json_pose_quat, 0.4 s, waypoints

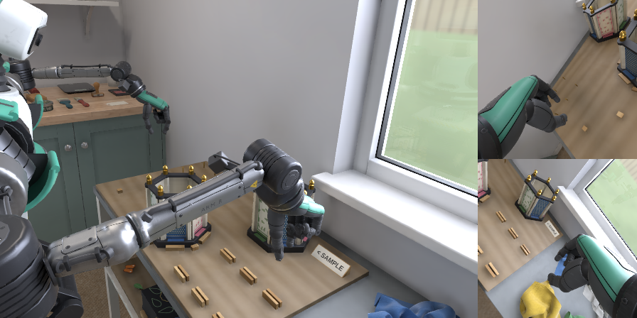R 473 -435 245, 1 -1 -100, 88 48 0, 16, tips 15 25 124, 15 69 125, 7 43 74, -10 40 66, -21 39 60. L 481 311 232, 2 -1 -100, -94 34 -2, 15, tips 15 -26 125, 15 -68 125, 6 -43 74, -10 -40 66, -21 -39 59. Base. Camera 119 -873 637, 46 80 -38, 87 -48 4
{"right": {"position": [0.473, -0.435, 0.245], "rotation": [0.006, 0.510, 0.860, -0.003], "gripper": 0.016, "thumb": [0.015, 0.025, 0.124], "index": [0.015, 0.069, 0.125], "middle": [0.007, 0.043, 0.074], "ring": [-0.010, 0.040, 0.066], "little": [-0.021, 0.039, 0.060]}, "left": {"position": [0.481, 0.311, 0.232], "rotation": [0.007, -0.573, 0.820, -0.008], "gripper": 0.015, "thumb": [0.015, -0.026, 0.125], "index": [0.015, -0.068, 0.125], "middle": [0.006, -0.043, 0.074], "ring": [-0.010, -0.040, 0.066], "little": [-0.021, -0.039, 0.059]}, "base": [0.000, 0.000, 0.000]}

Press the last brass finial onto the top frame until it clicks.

{"right": {"position": [0.473, -0.435, 0.244], "rotation": [0.006, 0.510, 0.860, -0.004], "ring": [-0.010, 0.040, 0.065], "little": [-0.021, 0.039, 0.059]}, "left": {"position": [0.472, 0.401, 0.236], "rotation": [0.001, -0.519, 0.855, 0.001], "thumb": [0.015, -0.025, 0.124], "ring": [-0.010, -0.040, 0.065]}}
